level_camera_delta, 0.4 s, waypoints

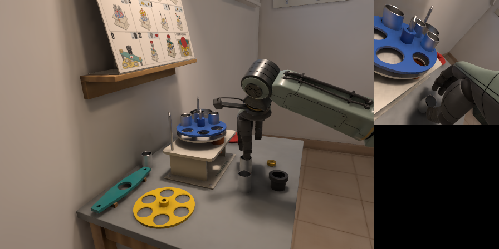R 159 321 673, 0 100 0, 15 0 99, 41, tips 19 26 148, 31 86 150, 8 87 150, -14 49 80. Camera 397, -2 32 95, 100 6 0

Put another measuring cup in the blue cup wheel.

R501510500500500500501t500500500i500500500m500500500r500500500
